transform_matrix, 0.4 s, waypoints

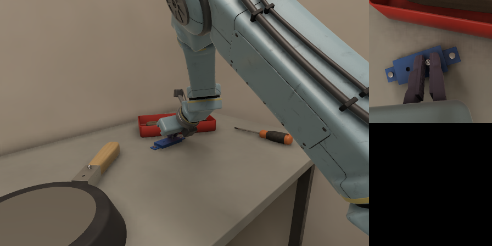R 675 -207 28, 71 -10 -70, -14 -99 -1, 8. Camera 140 272 293, 68 -67 -31, -70 -71 -1
matrix: 0.688 -0.139 0.713 0.675 -0.101 -0.990 -0.096 -0.207 0.719 -0.006 -0.695 0.028; gripper: 0.008

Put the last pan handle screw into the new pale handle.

matrix: 0.691 -0.136 0.710 0.675 -0.097 -0.991 -0.095 -0.207 0.716 -0.004 -0.698 0.029; gripper: 0.000
